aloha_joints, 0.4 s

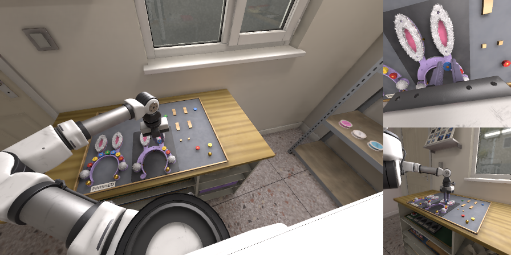R joints -64 99 95 121 85 81 123, 656 28 64, 0 -1 -100, 2 -100 1, 20. Torso joints 608. Base. Camera 245 -20 596, 63 -17 -75, -26 -96 0
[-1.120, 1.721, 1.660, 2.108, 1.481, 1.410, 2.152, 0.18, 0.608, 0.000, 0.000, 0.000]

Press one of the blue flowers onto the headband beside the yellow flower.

[-1.145, 1.718, 1.670, 2.120, 1.490, 1.407, 2.171, 0.00, 0.608, 0.000, 0.000, 0.000]
